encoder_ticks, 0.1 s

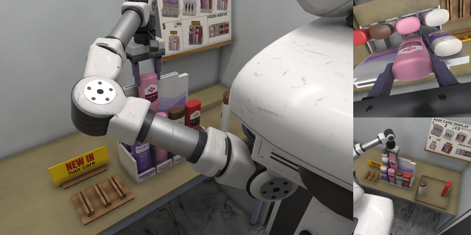R joints -45 110 69 98 66 106 130, 695 -67 348, 0 0 -100, 17 99 0, 62. Torso joints 688. Base. Camera 118 397 701, 57 -59 -57, -72 -70 0
1531,3303,2831,3165,2796,3258,3523,62,688,0,0,2048

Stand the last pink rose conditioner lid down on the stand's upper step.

1531,3285,2849,3179,2815,3241,3523,57,688,0,0,2048
